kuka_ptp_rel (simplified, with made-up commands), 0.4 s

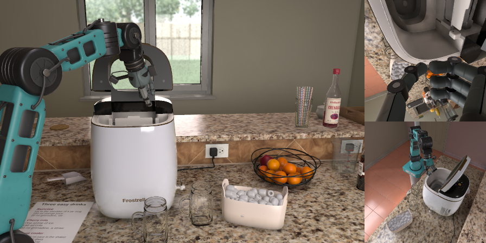R joints 37 13 70 1 71 -36, 432 -311 408, 35 -27 -90, 93 3 35, 2, tips 0 -5 124, 19 12 97, 0 12 97, -19 11 97. Camera -582 -349 600, 97 -7 -25, -7 -100 0

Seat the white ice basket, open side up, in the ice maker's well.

PTP_REL {A1 -0.01, A2 0.02, A3 -0.02, A4 0.05, A5 0.01, A6 -0.04}
GRIP(105.9)
SET_thumb({thumb_x 0.0, thumb_y -60.0, thumb_z -25.2})
SET_index({index_x 0.0, index_y 65.1, index_z -9.3})
SET_middle({middle_x 0.0, middle_y 65.1, middle_z -9.1})
SET_ring({ring_x 0.0, ring_y 63.2, ring_z -7.0})
